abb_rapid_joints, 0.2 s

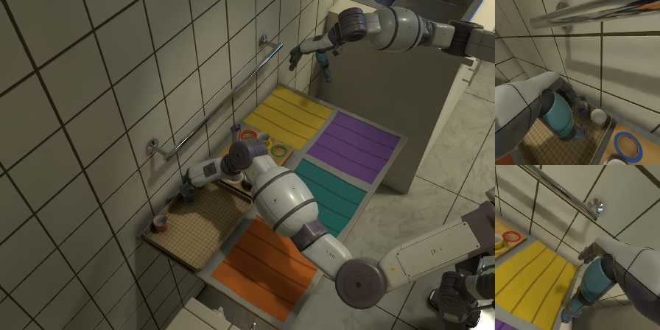R joints 85 37 -52 99 -141 84 -134, 833 -159 167, 0 0 -100, 100 0 0, 119, tips 21 -14 152, 30 130 154, 6 130 155. L joints 72 41 -37 84 22 -76 82, 920 399 93, 29 -20 -94, -62 -78 -3, 58, tips 21 -19 154, 30 -96 155, 5 -97 154. Torso joints 445. Base. Camera 310 1066 1278, 35 -52 -78, -85 -52 -2
T_ROB_R: MoveAbsJ [84.7,37.5,-52.3,99.4,-140.6,83.9,-133.7], vmax, fine, tool0;
T_ROB_R: g_MoveTo 119.0;
T_ROB_R: Set_thumb [21.3,-13.6,151.9];
T_ROB_R: Set_index [29.9,129.6,153.6];
T_ROB_R: Set_middle [5.7,130.2,154.5];
T_ROB_L: MoveAbsJ [72.1,41.1,-37.1,84.2,22.1,-75.6,81.8], vmax, fine, tool0;
T_ROB_L: g_MoveTo 57.7;
T_ROB_L: Set_thumb [21.3,-18.5,153.7];
T_ROB_L: Set_index [30.1,-96.5,155.0];
T_ROB_L: Set_middle [5.3,-96.9,154.5];
Set_torso [445.2];
Set_base [0.0,0.0,0.0];

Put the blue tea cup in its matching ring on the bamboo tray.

T_ROB_L: MoveAbsJ [72.7,40.2,-37.0,79.7,22.2,-70.9,80.4], vmax, fine, tool0;
T_ROB_L: g_MoveTo 57.8;
T_ROB_L: Set_thumb [21.4,-18.6,153.7];
T_ROB_L: Set_index [30.1,-96.2,154.9];
T_ROB_L: Set_middle [5.4,-96.9,154.4];
Set_base [0.0,0.2,0.0];
